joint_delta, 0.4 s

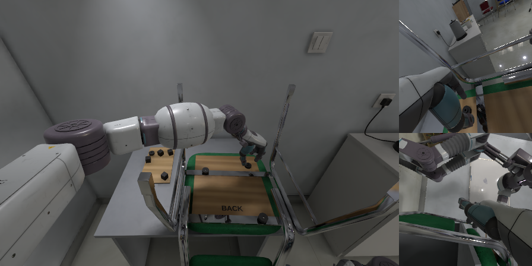R joints 10 22 23 97 111 -100 -154, 441 -319 696, 62 69 -37, -61 72 33, 0, tips 83 118 98, 33 101 130, 7 105 137. L joints 106 14 -90 82 81 -49 -2, 753 -223 880, 0 0 -100, -34 94 0, 25, tips 22 -26 153, 22 -90 155, 9 -54 90. Torso joints 431. Base. Head 0 35. Camera 226 0 1401, 81 0 -58, 0 -100 0

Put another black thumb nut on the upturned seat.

Rt501500500i500500500m500500500 L485467539391647446216501t500500500i500500499m500500503 B500500500
